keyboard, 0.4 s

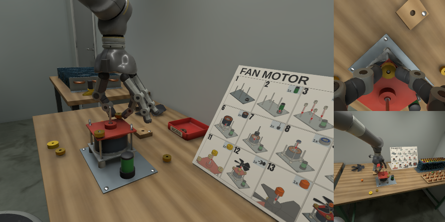R -132 194 532, 4 100 -1, 99 -4 -16, 18, tips 0 -23 175, 30 105 172, 0 18 178, -30 95 176. Camera 1111, 2 33 94, 100 -5 0

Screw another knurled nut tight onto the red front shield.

> thumb 0 -10 3 index 0 -2 2 middle 0 15 6
